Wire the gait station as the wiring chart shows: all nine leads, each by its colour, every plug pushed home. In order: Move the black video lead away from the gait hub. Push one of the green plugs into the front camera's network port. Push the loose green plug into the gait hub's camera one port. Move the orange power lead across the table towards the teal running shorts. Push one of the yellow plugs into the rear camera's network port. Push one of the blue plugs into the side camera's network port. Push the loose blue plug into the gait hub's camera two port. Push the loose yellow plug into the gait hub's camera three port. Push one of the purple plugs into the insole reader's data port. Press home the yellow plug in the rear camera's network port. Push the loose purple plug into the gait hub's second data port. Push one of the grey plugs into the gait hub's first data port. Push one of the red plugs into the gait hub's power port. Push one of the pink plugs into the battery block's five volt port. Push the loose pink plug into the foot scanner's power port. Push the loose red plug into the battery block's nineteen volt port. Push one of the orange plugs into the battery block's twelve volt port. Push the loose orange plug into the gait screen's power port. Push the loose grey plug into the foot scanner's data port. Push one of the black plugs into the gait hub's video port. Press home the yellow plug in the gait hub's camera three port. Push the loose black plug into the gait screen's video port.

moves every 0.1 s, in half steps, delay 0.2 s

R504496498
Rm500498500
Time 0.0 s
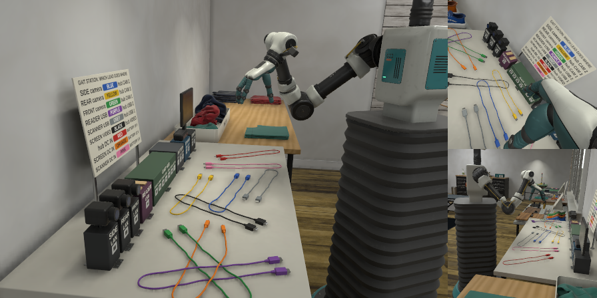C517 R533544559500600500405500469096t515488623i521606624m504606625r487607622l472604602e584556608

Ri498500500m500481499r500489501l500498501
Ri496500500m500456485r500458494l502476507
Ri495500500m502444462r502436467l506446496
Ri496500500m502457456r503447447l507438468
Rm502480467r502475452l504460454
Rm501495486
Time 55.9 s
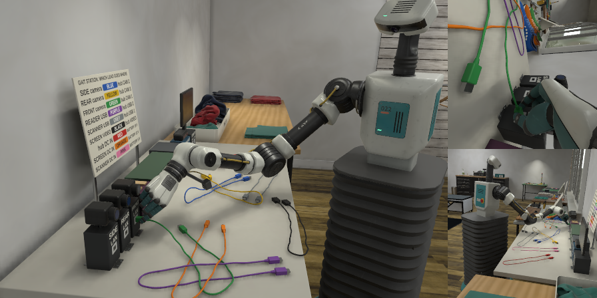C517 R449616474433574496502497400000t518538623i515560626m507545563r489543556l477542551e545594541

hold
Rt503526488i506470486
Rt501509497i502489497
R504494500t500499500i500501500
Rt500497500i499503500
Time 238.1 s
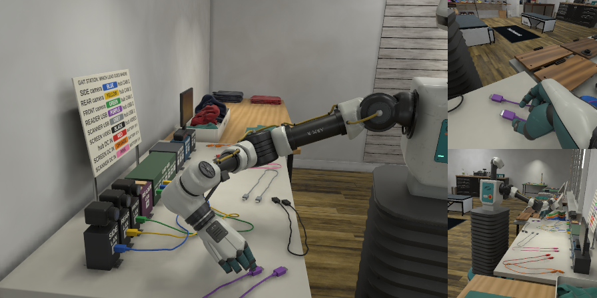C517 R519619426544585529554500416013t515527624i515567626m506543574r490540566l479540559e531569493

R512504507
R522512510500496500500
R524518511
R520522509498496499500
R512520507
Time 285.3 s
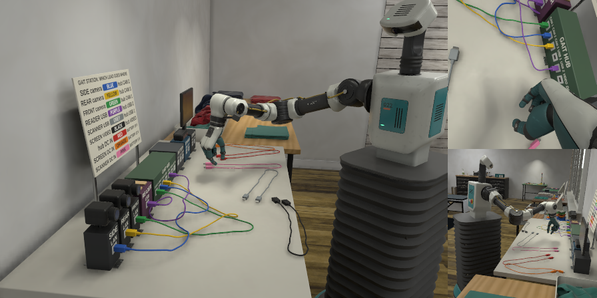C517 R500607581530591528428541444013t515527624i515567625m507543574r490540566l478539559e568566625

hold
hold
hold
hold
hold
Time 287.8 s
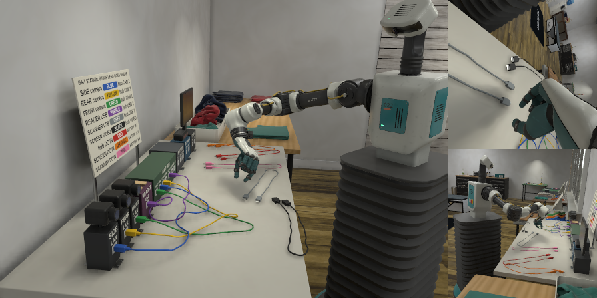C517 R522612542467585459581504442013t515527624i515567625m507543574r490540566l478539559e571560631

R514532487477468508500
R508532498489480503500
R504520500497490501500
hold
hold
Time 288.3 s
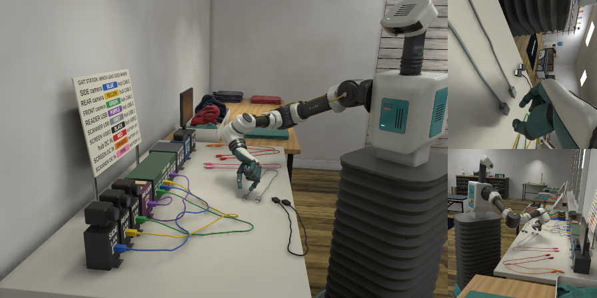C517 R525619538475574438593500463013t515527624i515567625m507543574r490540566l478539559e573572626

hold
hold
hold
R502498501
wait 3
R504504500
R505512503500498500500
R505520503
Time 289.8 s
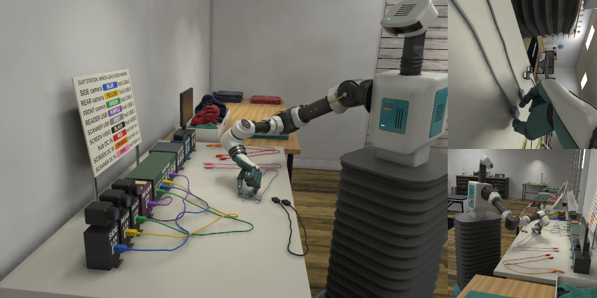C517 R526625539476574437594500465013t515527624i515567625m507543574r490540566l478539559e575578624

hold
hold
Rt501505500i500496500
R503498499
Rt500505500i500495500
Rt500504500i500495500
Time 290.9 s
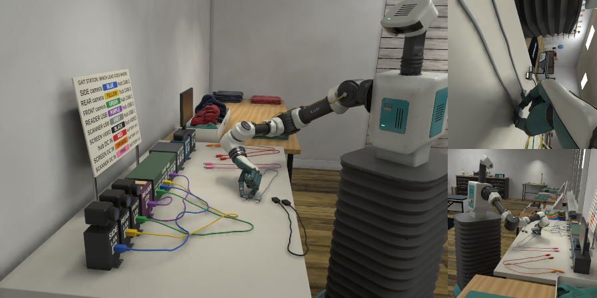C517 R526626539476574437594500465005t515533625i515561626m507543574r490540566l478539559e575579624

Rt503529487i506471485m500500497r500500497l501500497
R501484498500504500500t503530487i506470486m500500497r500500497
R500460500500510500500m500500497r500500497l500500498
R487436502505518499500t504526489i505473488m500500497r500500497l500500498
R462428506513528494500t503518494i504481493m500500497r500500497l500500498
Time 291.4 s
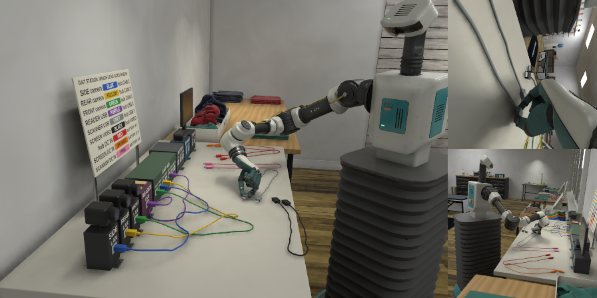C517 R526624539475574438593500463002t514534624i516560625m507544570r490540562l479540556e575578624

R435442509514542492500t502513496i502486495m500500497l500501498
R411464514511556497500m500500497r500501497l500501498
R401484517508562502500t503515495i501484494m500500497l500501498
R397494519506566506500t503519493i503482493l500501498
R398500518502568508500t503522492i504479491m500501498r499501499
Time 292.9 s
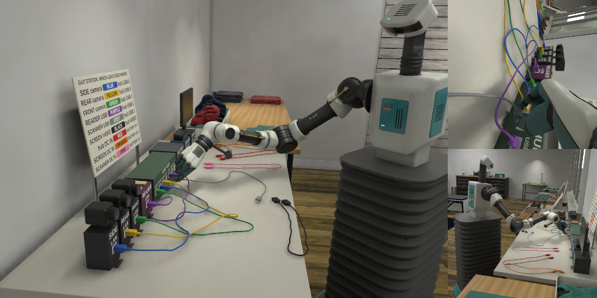C517 R462616551434575507490500401003t515534624i517559625m507545563r490543556l478542551e568591601

Rt504515495i502486495
Rt504514496i500486495
hold
hold
hold
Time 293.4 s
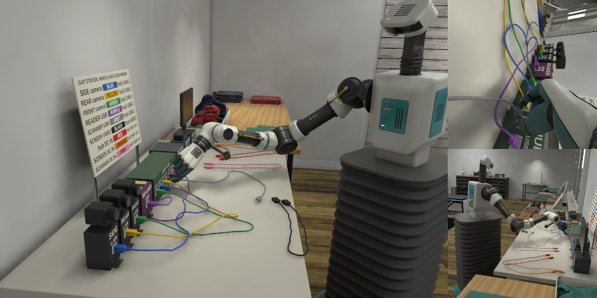C517 R462617552434574507489500401005t516533624i517560626m507546562r490543556l478542551e568591600

hold
R503494502495506501500
R502494504486512504500
R500494504482514503500
R497496505484514504500
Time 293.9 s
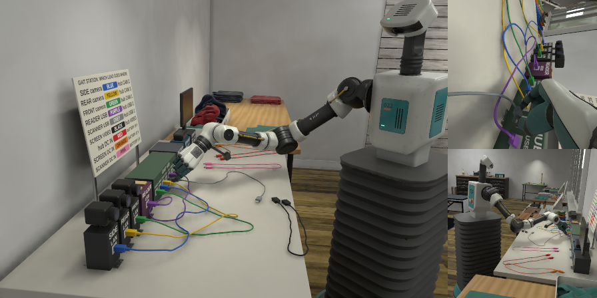C517 R462616552433574507486497401005t517533625i516560625m507546562r490543556l478542551e569591601

R491496504
R490496501497504501500
R493494501
hold
R503496499
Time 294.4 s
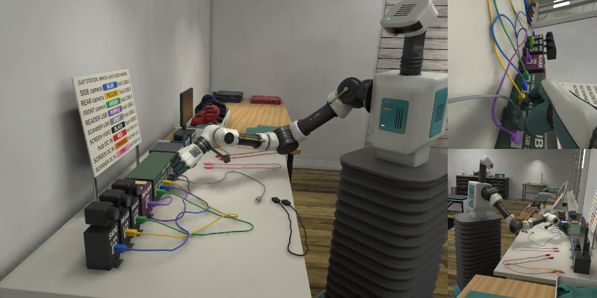C517 R459616553433574506478488403005t517533625i516560625m507546562r490543556l478542551e570591602

hold
R503496499500498500500
R503496499505492499500t501515495i502487495
R502494497513486498500
R502494497517482498500
R503496495515484497500
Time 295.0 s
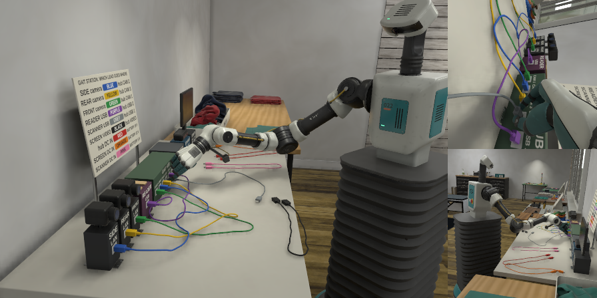C517 R459616553433574505482490402005t516533625i516560625m507546562r490543556l478542551e569591602

R504494498511490497500
hold
hold
hold
R499498502
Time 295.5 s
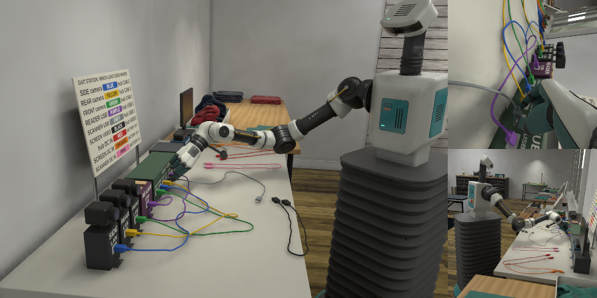C517 R459616552434575506491500400004t516533624i516560625m507546562r490543556l478542551e566589598

R496498502
R493498501
R492496502
R492496502t500517494i503483494
Rt499520492i503480492
Rt499523491i503477491
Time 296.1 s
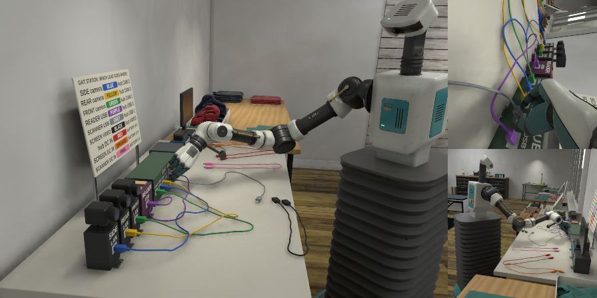C517 R458616552434575506491500400004t518533624i516560625m507546562r490543556l478542551e565589597

Rt500526489i504475489
Rt500528488i503472487
Rt501530486i496472485
R504496498
R513496498t503530487i504471486
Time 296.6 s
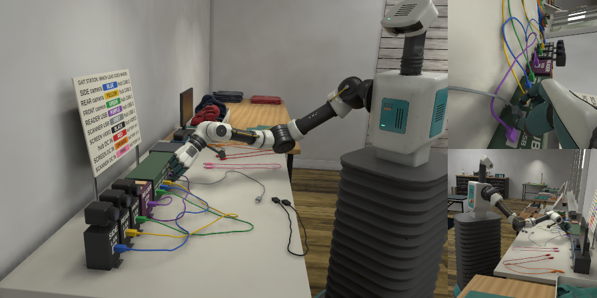C517 R458616553434575506491500400003t516534624i518559625m507546562r490543556l478542551e565589597

R517496498
Rt503522492i502479491
Rt504514496i501487495
hold
hold
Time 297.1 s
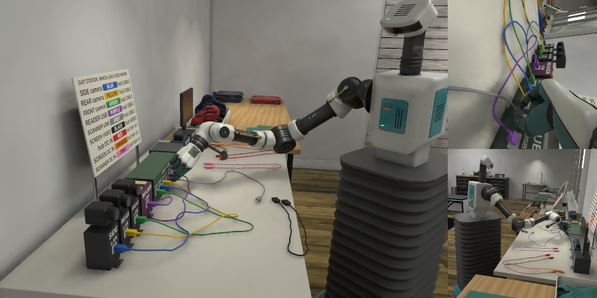C517 R460616552434575506491500400004t514534624i515559625m507546562r490543556l478542551e567590599

R503496499t502515495
hold
R501496498500502496500
R498494499500504491500
R497494498500502491500
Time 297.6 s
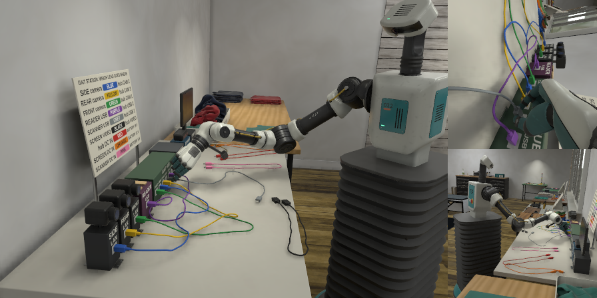C517 R460616552434575506491500400004t516533624i516560625m507546562r490543556l478542551e566589599

R497494498
R500496500
hold
hold
hold
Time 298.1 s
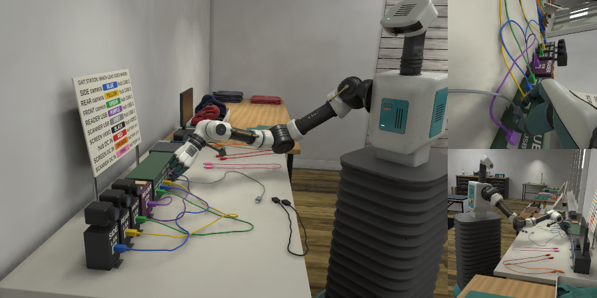C517 R459616552438578507490501401004t516533624i516560625m507546562r490543556l478542551e564588596

R498496499
R496496500
R492496502
R491496504t501518494i502483494
R492496502t501520492i503480492
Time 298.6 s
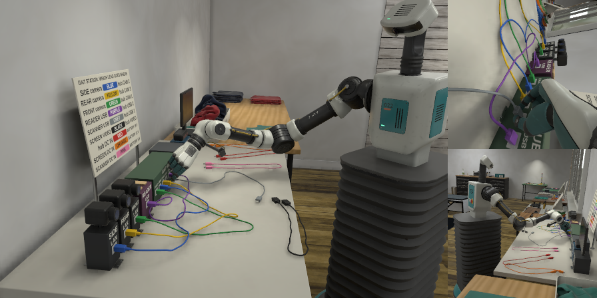C517 R458616552438578507490501401004t517533624i516560625m507546562r490543556l478542551e564588595

R494496503t500523491i503477491
Rt501526489i505475489
Rt500528488i501471486
Rt499531486i495472485
Ri502471486
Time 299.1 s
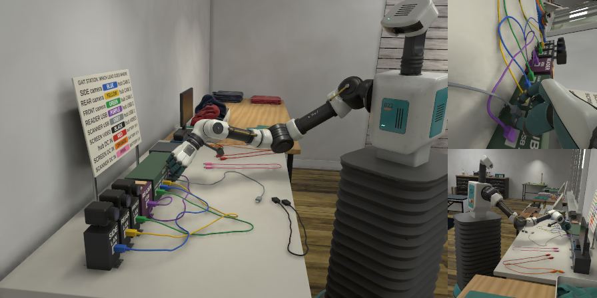C517 R457616553438578507490501401004t518534624i519559626m507546562r490543556l478542551e563588594

R496494500t503535483i505466482
R494494499t503536481i506465480
R495492497499498502500
Rt503536481
R493494501
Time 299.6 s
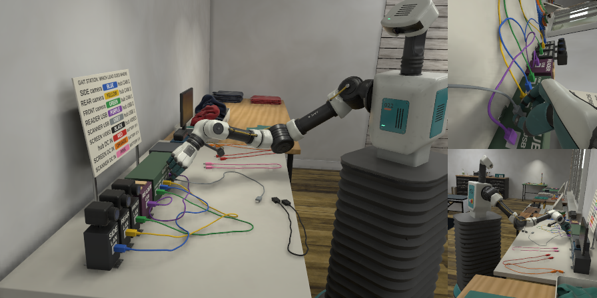C517 R457616552438578506490501400003t518534624i517559625m507546562r490543556l478542551e563588594

R487496502501498503500
R485496503501496503500
R481496505t500535482
R480498507501498503500
R480498507501498503500
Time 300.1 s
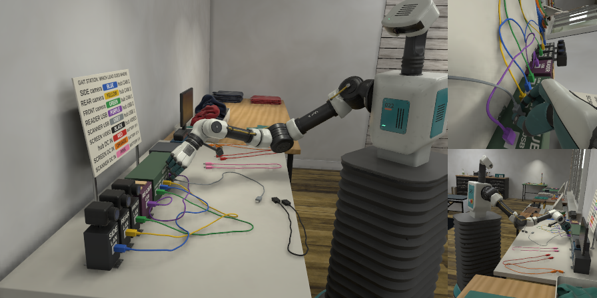C517 R457616552438578505493500400002t521535623i517560625m507546562r490543556l478542551e562587593

R479498509501496503500
R479498509501492503500
R481498510500494504500
R482500508500498504500t497533484i507462479
hold
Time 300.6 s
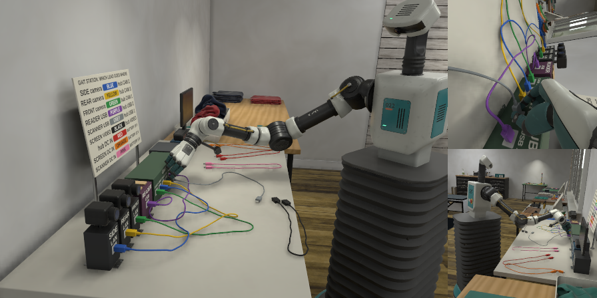C517 R456616553438579502498501400001t524538622i516561626m507546562r490543556l478542551e560585592

hold
hold
R488500505
R493498505
R494498506
R497498505
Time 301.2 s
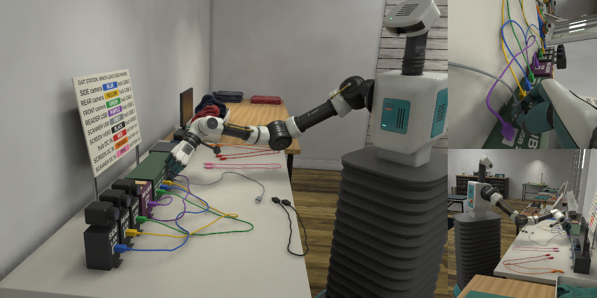C517 R455616553438578501499501400000t525540622i516563626m507546562r490543556l478542551e560584592

hold
hold
R498496503
R502494501
R502494501
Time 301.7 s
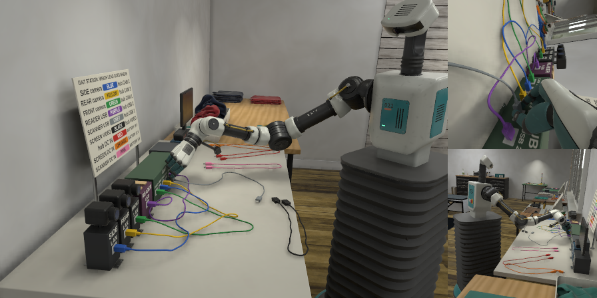C517 R456616553438578501499500400000t524541622i515564626m507546562r490543556l478542551e561585594

hold
hold
Rt498516493i504478492
Rt501500500i500499500
R501494503500500500500t500498500i500502500
Rt499496500i499504500
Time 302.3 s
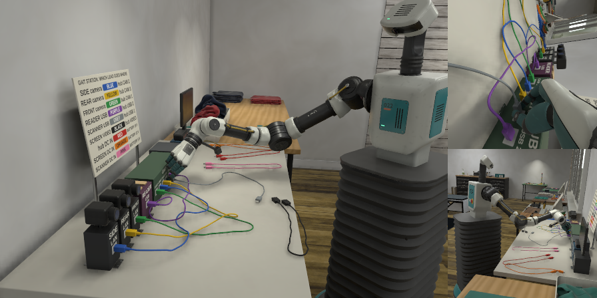C517 R456616553437578502498501400000t524540622i515564626m507546562r490543556l478542551e561585595

Rt497492501i500504499m500500502r500499502l500499501
R505496499499502502500t494490502i500502499m500497504r500497503l501497503
R512504491501512507500t493492502i500499499m500499505r500499505l500499504
R520512486500518512500m499498507r500499503l500499503
R517508487500514509500i500498500m499499507r500500502l500501504
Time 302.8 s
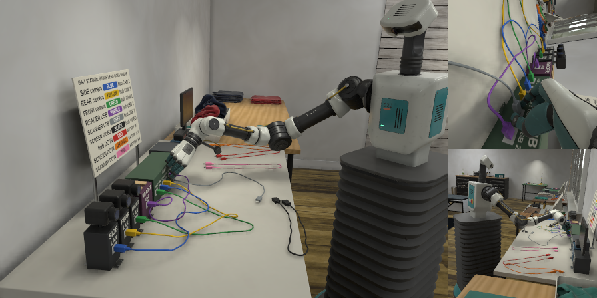C517 R456615554437578502498500400009t521533623i515569626m507545564r490542557l478541552e561585595

Rt498499500m499500504r500501504l501499504
Rm500501504r500500504l501499504
Rm500500502
Rt500505500i501496500m500500503r500499503
Rt500505500
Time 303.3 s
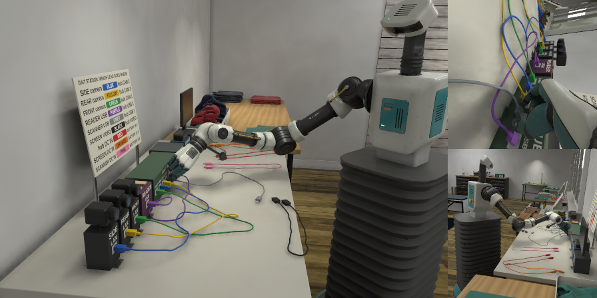C517 R458617552433574507489500401011t515528624i515565625m506543572r490541564l479539559e566590596

Ri501496500m500501501
R501496498t500504500i500495500
Rt500507498i500493498
R500496500t502522492i503480492m500500497r500500497l500501498
Rt503534483i506469483l501500497
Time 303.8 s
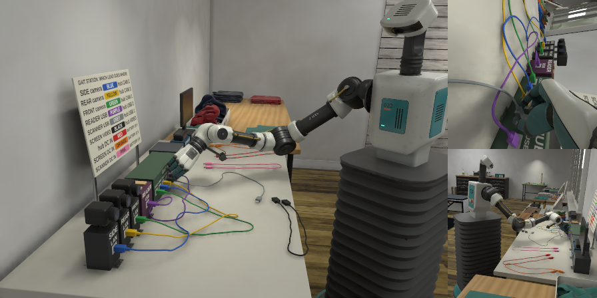C517 R458618551434574508489500401006t516531625i516561626m506544574r490540566l479539559e566590596

R500496500t504537481i507466481m500500497r500500497
Ri507466481m500500497r500500497l501501498
Rm500500497r500500497l501500498
Rt503536482m500500497l500500498
Rm500500497r500500497l500500498
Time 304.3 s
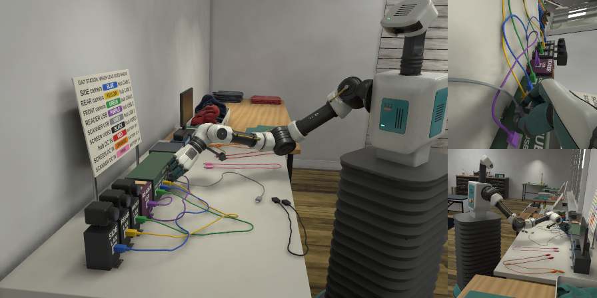C517 R458618552434574508489500401003t516534624i516559625m506544570r490540562l479540556e566590595

R501494505500498500500
R501492510m500500497r500501497l500501498
R501492510499498502500
Rm500500497r500501498l500501498
R496494507502498501500
R490494506502498501500
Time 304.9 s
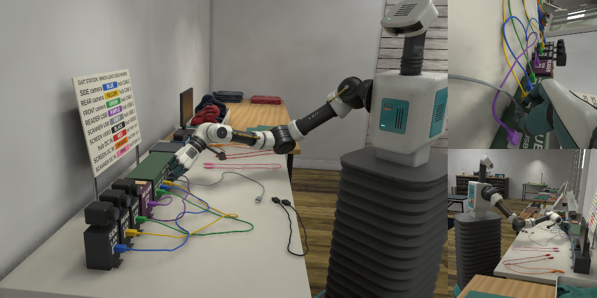C517 R458617552434574506490499400002t516534624i516559625m506544566r490541558l479540552e566589597

R485494505502498501500m500501498r499501499l500501499
R483494506501498503500
R482492508501498503500
R482494508501498503500
R483494509501494503500
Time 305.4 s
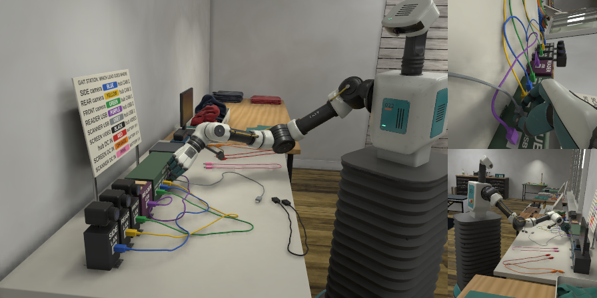C517 R456617553434575505493500400003t517534624i516559625m507545563r490542556l478542551e564588595

R485494510501492503500
hold
hold
hold
R499498502
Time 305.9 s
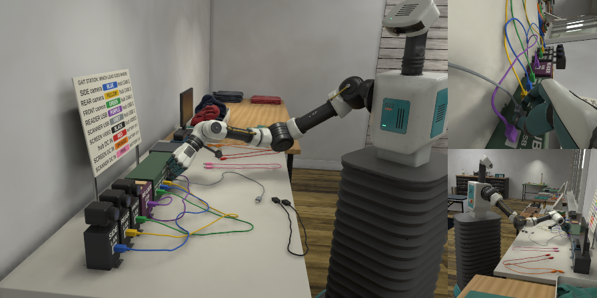C517 R456617553434575501498499400003t518535624i516560625m507545562r490542556l478542551e563587595

R511498497
R511498497
R508498498
hold
R506496497500498500500t505536482r500501499
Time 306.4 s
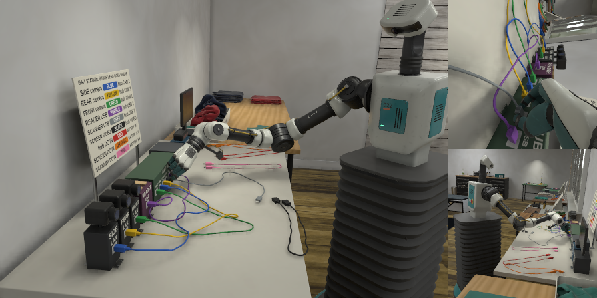C517 R457617553433574502497500400003t516534624i516559625m507545562r490542556l478542551e564588597

hold
hold
R505496496500500500500t503528488i505473487
Rt501510497i502490497
R505494496t500499500i500501500
Rt500497500i499503500
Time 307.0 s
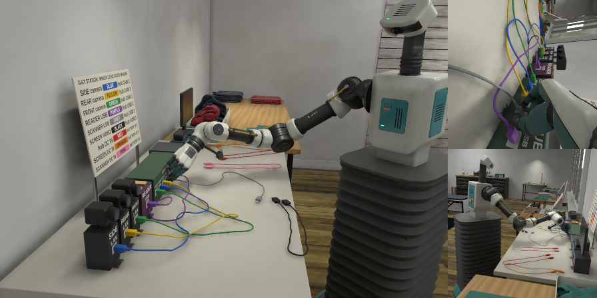C517 R457617553433574502498500400003t516534624i516559625m507545562r490543556l478542551e564588597

R505492496t500496500i499505500
R508486498
R519474499500492500500t500499499i500502500
R533462503503484499500
R558452503505466499500t500499500m500500501r500499501l500500501
